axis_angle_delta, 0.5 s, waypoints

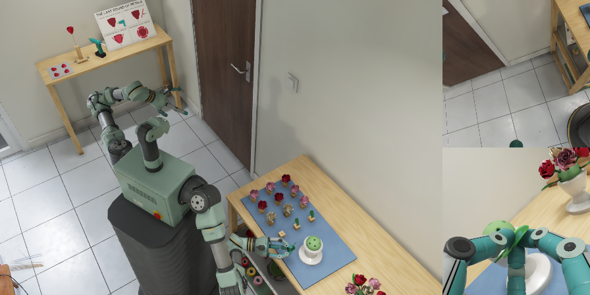R 212 -522 156, 40 -91 6, -40 -24 -89, 4, tips 0 -10 147, 8 5 146, -8 5 145. L 419 222 493, 65 -32 -69, -33 -94 13, 142, tips 0 82 147, 71 -41 147, -71 -41 147. Base. Camera -583 -760 1708, 54 39 -74, 56 -83 -4

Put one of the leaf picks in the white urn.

right position: -0.4 -1.1 -1.6; rotation: 0.26 -0.59 -0.76 25.7; gripper: 0.0; thumb: 0.0 0.5 -0.3; index: -0.1 -0.4 -0.1; middle: 0.0 -0.4 -0.1
left position: 0.0 0.0 0.0; rotation: 0.62 -0.79 -0.01 0.1
base: 0.0 0.0 0.0
